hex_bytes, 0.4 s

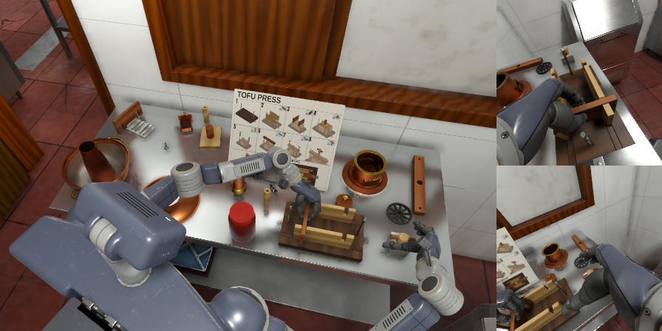R 415 912 459, -39 64 66, 86 0 52, 96, tips 15 -12 123, 21 106 124, 4 106 125, -13 107 122, -28 104 102. L 182 1088 623, -6 92 -39, -98 1 18, 8, tips 14 -35 124, 23 -58 126, 6 -59 125, -10 -43 56, -22 -42 51. Base. Camera 1179, -1 79 61, 100 2 0

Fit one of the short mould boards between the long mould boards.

8008008008008008000008008008008008008008008008008008008008008008008047FA802800800800D4F7E48D583781376982180177A826800800800800800800800800800
